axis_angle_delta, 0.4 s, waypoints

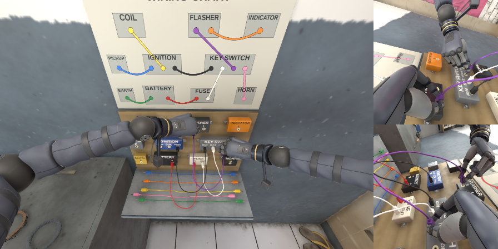R 584 -164 232, 65 26 -72, 3 93 37, 1, tips 16 35 125, 16 57 127, 7 44 65, -10 42 57, -21 41 52. L 587 -29 340, 62 -27 -73, 1 94 -34, 1, tips 15 -36 124, 16 -58 126, 7 -44 65, -10 -43 57, -22 -41 52. Base. Head 0 39. Camera 136 -1 743, 78 -1 -62, -1 -100 0

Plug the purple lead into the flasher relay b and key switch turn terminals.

right position: 0.9 -0.1 -0.1; rotation: -0.18 0.27 -0.95 0.3; gripper: 0.0; thumb: 0.1 0.9 -0.2; index: 0.1 -1.0 -0.3; middle: 0.0 0.0 0.0; ring: 0.0 0.0 0.1; little: 0.0 0.0 0.0
left position: 0.8 0.0 0.0; rotation: -0.12 0.70 -0.70 0.3; gripper: 0.0; thumb: 0.1 -0.7 -0.2; index: 0.2 0.9 -0.3; middle: 0.0 0.0 0.0; ring: 0.0 0.0 0.0; little: 0.0 0.0 0.0
base: 0.0 0.0 0.0
